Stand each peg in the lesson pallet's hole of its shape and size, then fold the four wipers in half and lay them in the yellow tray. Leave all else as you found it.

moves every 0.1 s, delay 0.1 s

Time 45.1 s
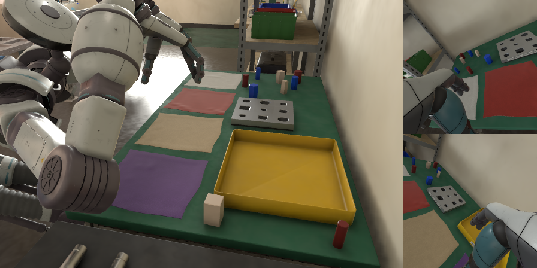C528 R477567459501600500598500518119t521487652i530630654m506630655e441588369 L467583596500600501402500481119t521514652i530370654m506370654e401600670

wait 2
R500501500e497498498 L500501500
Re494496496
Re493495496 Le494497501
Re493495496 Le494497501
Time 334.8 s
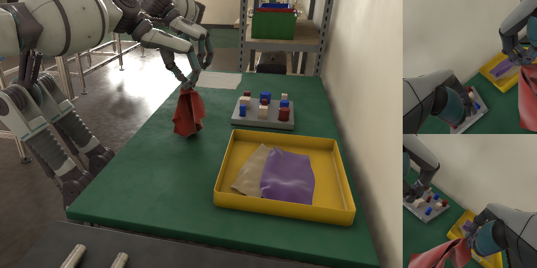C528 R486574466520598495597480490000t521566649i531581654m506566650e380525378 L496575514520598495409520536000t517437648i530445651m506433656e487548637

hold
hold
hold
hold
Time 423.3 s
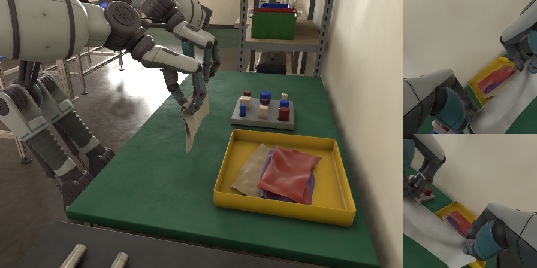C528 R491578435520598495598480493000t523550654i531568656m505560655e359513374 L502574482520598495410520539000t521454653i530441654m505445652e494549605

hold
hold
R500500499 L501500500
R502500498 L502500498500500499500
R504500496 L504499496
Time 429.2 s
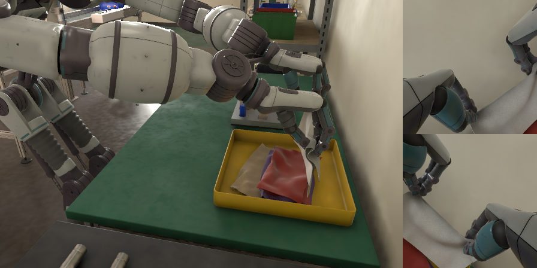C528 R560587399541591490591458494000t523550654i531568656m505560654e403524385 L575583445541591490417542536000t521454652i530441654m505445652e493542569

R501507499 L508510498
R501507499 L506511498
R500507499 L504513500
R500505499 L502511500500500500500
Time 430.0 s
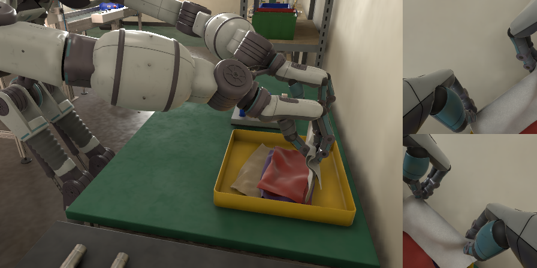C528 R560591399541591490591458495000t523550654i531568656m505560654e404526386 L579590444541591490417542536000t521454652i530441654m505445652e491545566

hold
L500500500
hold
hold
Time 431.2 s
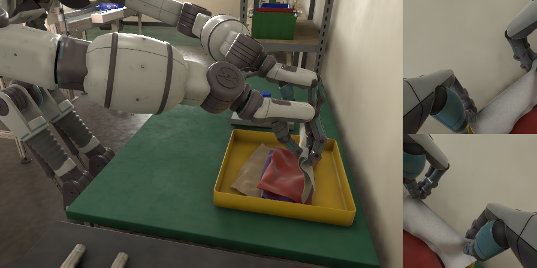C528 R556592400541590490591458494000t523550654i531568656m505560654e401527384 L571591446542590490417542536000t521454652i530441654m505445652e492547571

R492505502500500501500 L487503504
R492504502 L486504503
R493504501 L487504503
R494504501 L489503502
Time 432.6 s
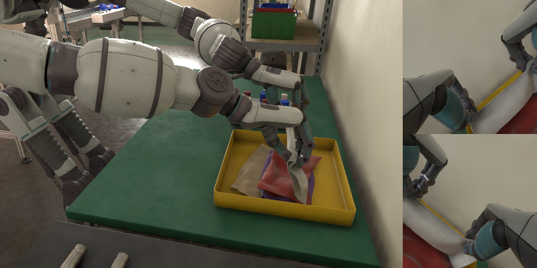C528 R552596401541591490591459494000t523550654i531568656m505560654e397528383 L563593448541591490417542536000t521454652i530441654m505445652e491551575

R503508500 L497505501
R503509499501500499500 L496506501e500500503
R503510499 L496506501
R501510499 L496505501499501501500
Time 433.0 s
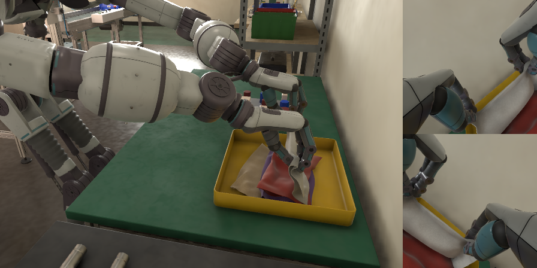C528 R553599401541591491591458494000t523550654i531568656m505560654e399531384 L561596448541591490417542536000t521454652i530441654m505445652e491551576

R500509500 L495505501
R500507500 L497504501500500500500
R500505500 L498502500
R500503500500501500500 L499502500
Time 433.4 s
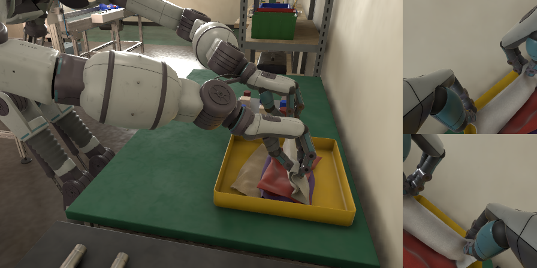C528 R553603401541591491591458494000t523550654i531568656m505560654e399533385 L560597449541591489417542536000t521454652i530441654m505445652e491553577

R500501500
hold
hold
hold
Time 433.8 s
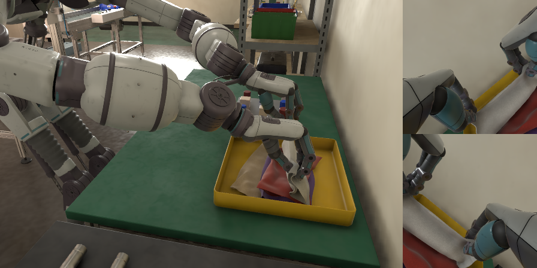C528 R553603401541591490591458493000t523550654i531568656m505560654e399533385 L560598449541591489417542536000t521454652i530441654m505445652e491553577

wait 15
R499500500 L498501501
R498501500 L496503501
R496502501 L494505502
R495503501 L492506502
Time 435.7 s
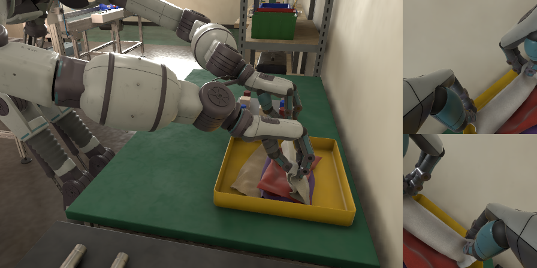C528 R553603401541591490591458493000t523550654i531568656m505560654e398534385 L558599449541591489417542536000t521454652i530441654m505445652e491554578

R494504501 L490508502
R493505501 L489509502
R493506501 L489510503
R494505501499499500500 L489509503e499504504
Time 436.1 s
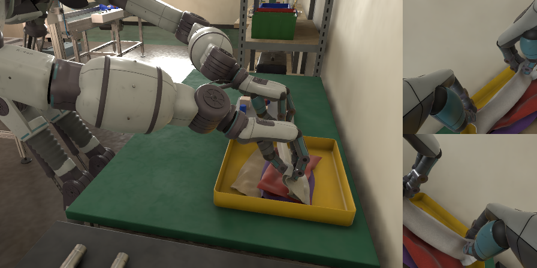C528 R550605401541591490591458493000t523550654i531568656m505560654e396535384 L554602450541591489417542536000t521454652i530441654m505445652e489557579

R495505501 L489509503e499503503
R494505502 L491509503
R494506502 L491511503
R495507501 L491512502
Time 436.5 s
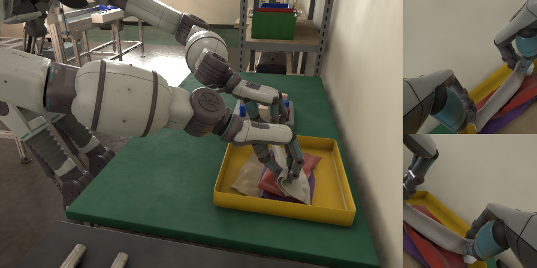C528 R547608402541590490591458494000t523550654i531568656m505560654e394536384 L550606451541591489417542536000t521454652i530441654m505445652e489559581

R496507500e496509501 L491512502
R496507500e494510501 L492512502
R496506501e495510501 L493511502501500500500
R496505501e495509501 L493510502
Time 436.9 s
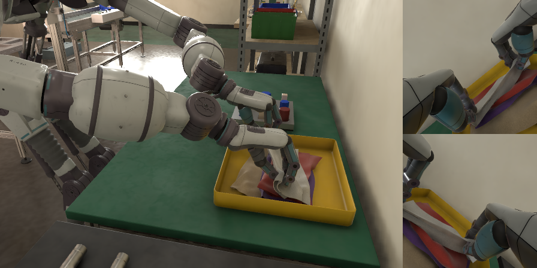C528 R546610402541591490591458494000t523550654i531568656m505559654e392539384 L546611452541591490417542536000t521454652i530441654m505445652e487562582

R497504500e496508501 L494508502
R498503499e497507501 L496506501
hold
hold
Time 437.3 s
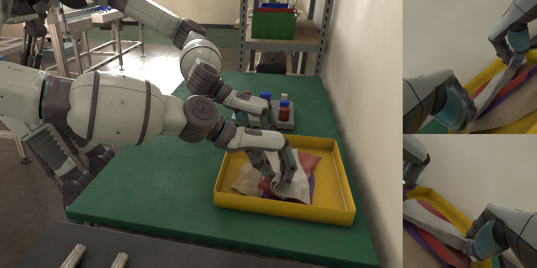C528 R545612403541591490591458494000t523550654i531568656m505559654e391542384 L544614452541591490417542537000t521454652i530441654m505445652e487563582

hold
R500500500
Rt501527489i498481492 Lt505466485i498523488
Rt500517493i498489495m501501498 Lt503476491i499509496m501500499
Rt499498498i499504498m500514500 Lt501497498i500492500m501484502
Rt498485499i500517500m500522501 Lt500513501i501478501m500480502
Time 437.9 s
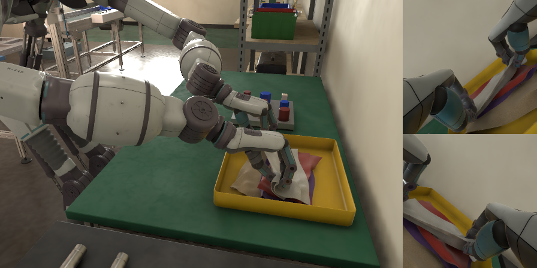C528 R545612403541591490591458494000t523550653i530569655m506563653e391542384 L544614452541591490417541537000t522451652i531437655m505440653e487563582

Rt498481500i500516499m500520501 Lt500518502i499478500m501481501
Rm500514501 Lm501483501
Rt500493500i500503499m500505500 Lt500507501i499493500m501491501
Rt500499500m500501500 Li500499500
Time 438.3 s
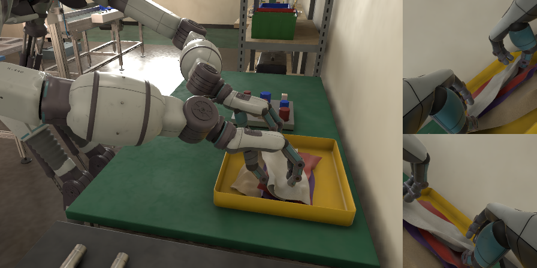C528 R545612402541591490591458494032t521532653i530584654m506584655e391542384 L544613452541591490417541537030t521468654i530416655m506417654e487563582

Ri500499500
Lt500499500
hold
R500499500
L500499500
R500498500 L500498500
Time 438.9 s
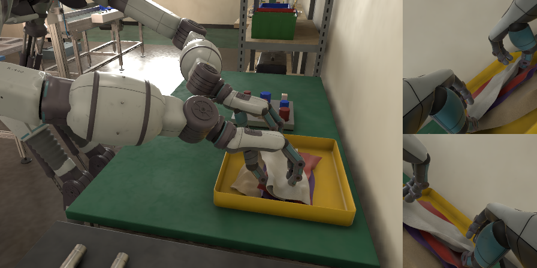C528 R545611402541590490591458494030t521533653i530584654m506583654e391542384 L544613452541591490417541537030t522467654i530416655m506417655e487563582

R500498500 L500497500
R500498500
R500498500 L500498500
hold
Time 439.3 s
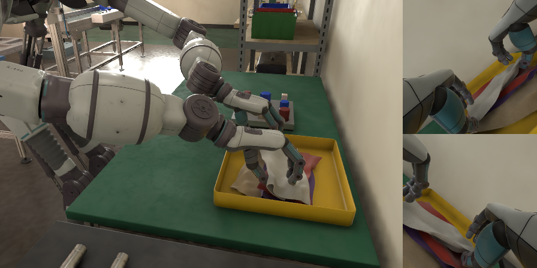C528 R545611402541590490591458494030t521533653i530584654m506583654e391542384 L544612452541591490417541537030t522467654i530416655m506417655e487563582

hold
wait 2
R497499500 L499497501
R493498500 L498495503
R489497500 L497491504
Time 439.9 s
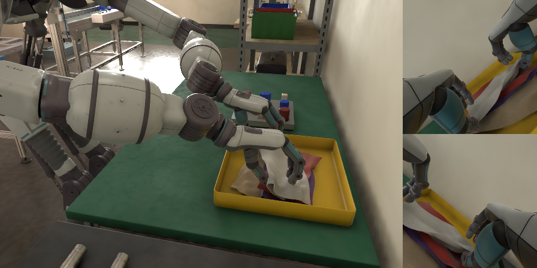C528 R544610403541591490591458494030t521533653i530584654m506583654e389541384 L544611452541591490417541537030t522467654i530416655m506417655e487563583

R485495499 L496489505e504494506
R482492500 L495485505e505492506
R481489501 L494483506e504493507
R481485502500500502500 L493480505500500501500e504492505
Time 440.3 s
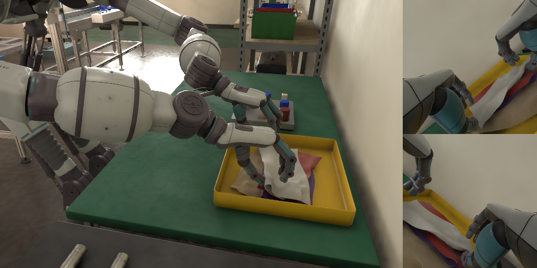C528 R538608402541590490591458494030t521533653i530584654m506583654e383539381 L542606454541591490417542537030t522467654i530416655m506417655e489560585

R482481503501500504500 L492478504501500503500e505490503
R484477503502500506500 L491478502501500506500e506488501
R485477503502500507500 L491479503502499507500
R485476503502500508500 L490479502502499508500
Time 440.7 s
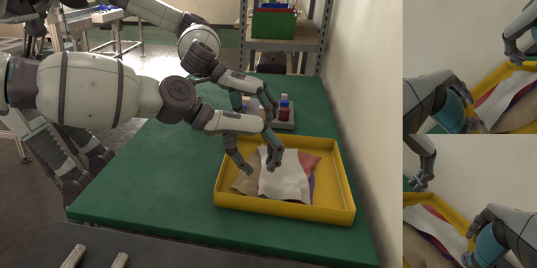C528 R530599404536593491593463494030t521533653i530584654m506583654e378531378 L539598456536593491415537537030t522467654i530416655m506417655e491556587

R485477504502500508500 L489480502502500508500
R485476504502500508500 L488480503502500508500
R485478504502500508500 L487481504503500508500e505487499
R486478504502500508500 L488481503502500507500
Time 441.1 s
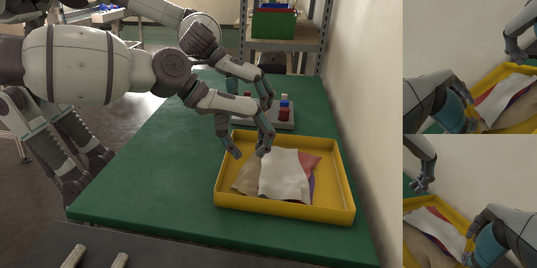C528 R523590405526596493596473493030t521533653i530584654m506583654e375523377 L533589457526596493411526537030t522467654i530416655m506417655e492552586

R487480503502500507500 L489483502502500506500
R489483502502500506500 L490487502502500506500
R491486502502500506500 L492488501501500505500
R494489502 L494491501501500504500
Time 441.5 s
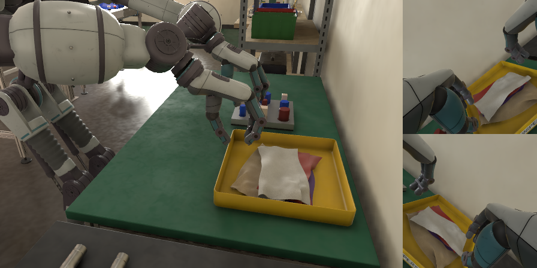C528 R517583407517598496598483492030t521533653i530584654m506583654e373520376 L528583459517598496409517538030t522467654i530416655m506417655e493549586

R495493502500500503500 L496494501501500503500
R497497501500500502500
R500498500 L499499500
hold
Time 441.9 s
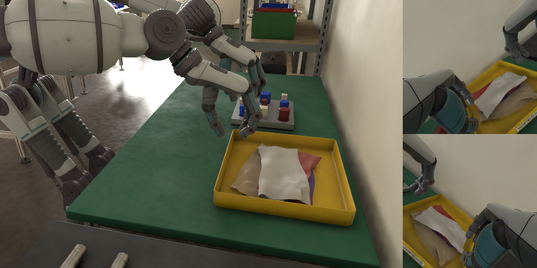C528 R515580407514599496599486492030t521533653i530584654m506583654e373519376 L527581459514599497409514538030t522467654i530416655m506417655e494548585

hold
R497499502t500497500i500502500m500502500 L498499503t500501500m500499500
R494498504t500494500i500506500m500506500 L495498507t500505500i500496500m500496500
R490496506t500491500i500509500m500509500 L491497511t500508500i500493500m500492500
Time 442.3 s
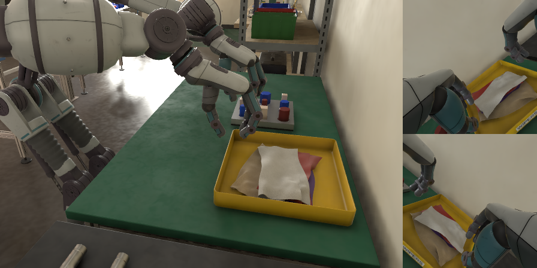C528 R515580408513599497599486492032t521532653i530584654m506584654e372519376 L526580460514599497409514538031t522467654i530416655m506416655e494548586

R486496508t500489500i500511500m500511500 L489496515500499500500t500510500i500490500m500490500e502498513
R483495511500501500500t500489500i500511500m500511500 L486494519t500511500i500489500m500489500
R480494513t500488500i500511500m500511500 L483493522t500511500i500489500m500489500
R478492514501501500500t500488500i500511500m500511500 L480493524500499501500t500512500i500489500m500489500
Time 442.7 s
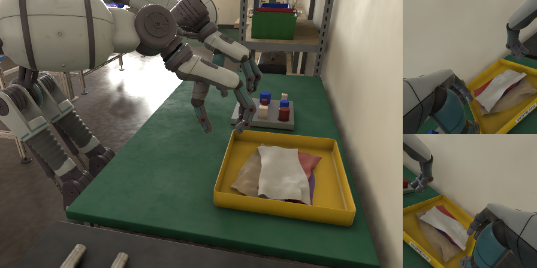C528 R509578412514599496599486491058t521519653i530597654m506597655e367517375 L521578466514599496408515537054t521479654i530405655m506404655e494548593

R476492515t500488500i500511500m500511500 L479493526t500512500i500489500m500489500
R476492515t500488500i500511500m500511500 L479492527t500512500i500488500m500489500e500498521
R476492515500501501500t500489500i500511500m500511500 L479492527501499501500t500512500i500488500m500488500e500497520
R476492515t500489500i500511500m500512500 L479492527501498501500t500512500i500489500m500488500e500498519
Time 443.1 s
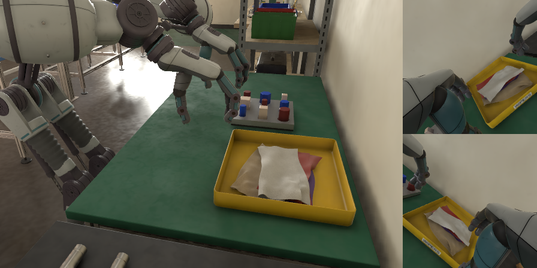C528 R499574418514599497598486490086t521505653i530611654m506611655e359515374 L512575477514599496408515536082t521493654i530390655m506391655e494548602

R476492516t500489500i500510500m500512500 L479493527t500511500i500489500m500489500e499500519
R476492515501501500500t501489500i500507501m500511500 L478492527t500511499i500492500m500489499e498500519
R476492515t501490499i500509499m500510500 L479492527501499500500t500510498i500493499m500489499e498499519
R477493515 L479493525t500508498i500492498e498500517
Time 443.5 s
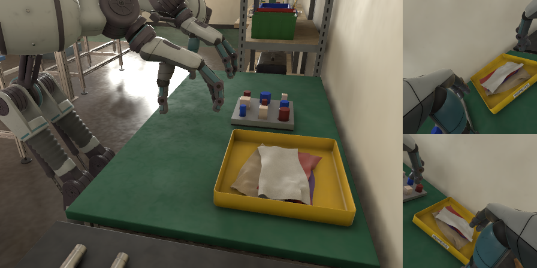C528 R489571424514599497598485489114t521490653i530625655m505625655e352513374 L503571489514599496407514535111t521508653i530377655m506376655e493549611

R479493514500501501500t500497499i500504499 L481494523501499501500i500494499m500495500e498500515
R482494511 L485495520e499499513
R486496509 L488496516e499499510
R490497507 L491496512e499499507
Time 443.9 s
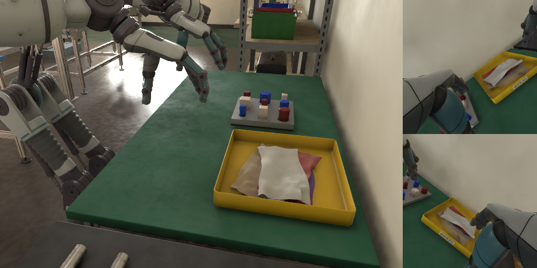C528 R480568430514599496598486487119t522486652i530629654m505630655e347512375 L496569498514599497407514534119t521514652i530370653m506370654e492549617

R493497505 L493497508500499500500e500499505
R496499502 L497499505
hold
hold
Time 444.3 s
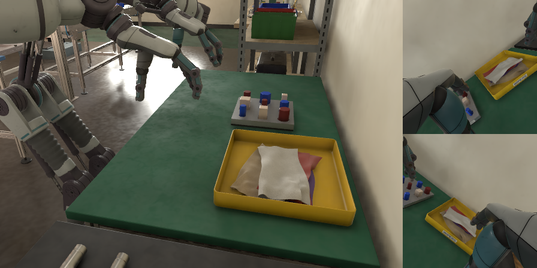C528 R477567431514599496598486488119t522486652i530630654m505630655e346511375 L494568501514599496407514533119t521514652i530370654m506370654e492548618

hold
hold
hold
hold
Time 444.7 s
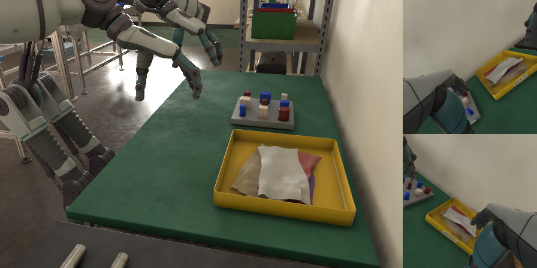C528 R478567431514599497598486488119t522486652i530630654m505630655e346511375 L494568501514599497407514533119t521514652i530370654m506370654e492548618

hold
hold
hold
hold
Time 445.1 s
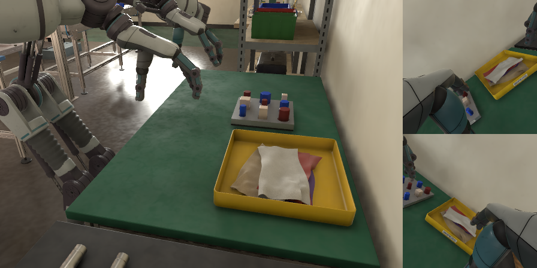C528 R478567431514599497598486488119t522486652i530630654m505630655e346511375 L494568501514599497407514533119t521514652i530370654m506370654e492548618

hold
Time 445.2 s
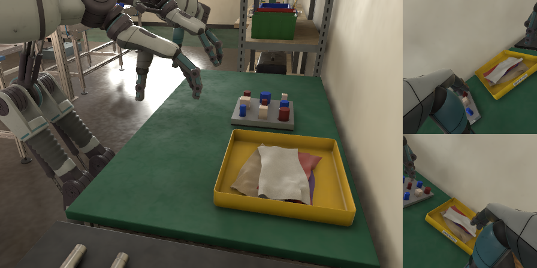C528 R478567431514599497598486488119t522486652i530630654m505630655e346511375 L494568501514599497407514533119t521514652i530370654m506370654e492548618

hold
hold
hold
hold
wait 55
done
